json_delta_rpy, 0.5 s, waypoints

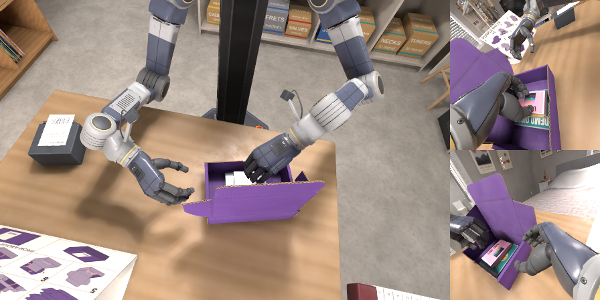R 534 -181 888, -12 80 -59, 97 23 11, 50, tips 15 14 124, 21 79 125, 4 79 125, -13 79 122, -28 82 109. L 492 7 872, 3 -17 -99, -46 87 -16, 25, tips 15 -27 124, 21 -67 125, 4 -67 125, -13 -68 122, -27 -70 109. Base. Camera 786 -120 1475, -50 6 -86, 3 100 5

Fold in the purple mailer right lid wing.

{"right": {"position": {"x": 107.6, "y": -23.2, "z": 1.6}, "rotation": {"roll": 6.9, "pitch": 8.2, "yaw": -9.0}, "thumb": {"thumb_x": -0.1, "thumb_y": -0.5, "thumb_z": -0.3}, "index": {"index_x": 0.0, "index_y": 0.1, "index_z": 0.0}, "middle": {"middle_x": 0.1, "middle_y": -0.2, "middle_z": -0.1}, "ring": {"ring_x": 0.0, "ring_y": -0.3, "ring_z": 0.0}, "little": {"little_x": 0.1, "little_y": 0.0, "little_z": 0.0}}, "left": {"position": {"x": 29.0, "y": -8.9, "z": -49.7}, "rotation": {"roll": 2.4, "pitch": -2.3, "yaw": -2.9}, "thumb": {"thumb_x": 0.1, "thumb_y": 0.3, "thumb_z": 0.1}, "index": {"index_x": 0.0, "index_y": -0.1, "index_z": 0.0}, "middle": {"middle_x": 0.0, "middle_y": -0.1, "middle_z": 0.0}, "ring": {"ring_x": 0.0, "ring_y": 0.1, "ring_z": 0.0}, "little": {"little_x": 0.0, "little_y": 0.1, "little_z": 0.0}}, "base": {"forward": 0.0, "left": -0.2, "turn_left": -0.1}}
